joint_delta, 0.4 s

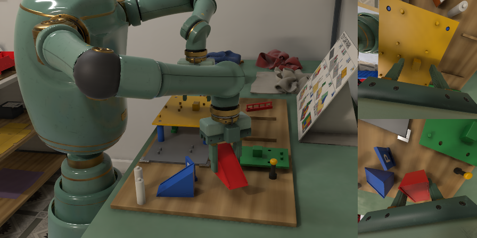R joints 100 57 -104 102 -120 91 -99, 494 -310 875, 1 0 -100, 89 46 1, 47. L joints 109 18 -104 114 121 -90 30, 391 30 926, 0 0 -100, 100 -2 0, 66. Torso joints 279. Base. Camera 523 -1142 1338, -15 91 -38, 99 15 -4

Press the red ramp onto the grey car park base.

R537479535614487582700490 L549643453563504518630500 B500500500
